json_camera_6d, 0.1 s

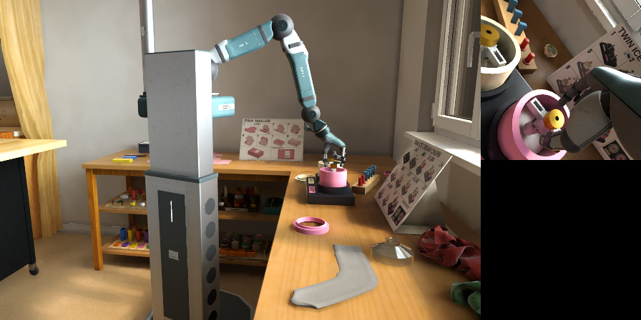R 392 16 1572, -2 99 15, 100 1 7, 31, tips 15 14 124, 15 79 125, 7 43 70. Base. Camera 1224, -1 -98 -19
{"arm": {"position": [0.392, 0.016, 1.572], "rotation": [-0.065, -0.148, 0.987, 0.998, 0.009, 0.067], "gripper": 0.031, "thumb": [0.015, 0.014, 0.124], "index": [0.015, 0.079, 0.125], "middle": [0.007, 0.043, 0.070]}, "base": [0.000, 0.000, 0.000]}

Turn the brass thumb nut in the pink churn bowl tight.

{"arm": {"position": [0.392, 0.016, 1.573], "rotation": [-0.060, -0.150, 0.987, 0.998, 0.007, 0.062], "gripper": 0.032, "thumb": [0.015, 0.014, 0.124], "index": [0.015, 0.080, 0.125], "middle": [0.006, 0.044, 0.073]}, "base": [0.000, 0.000, 0.000]}
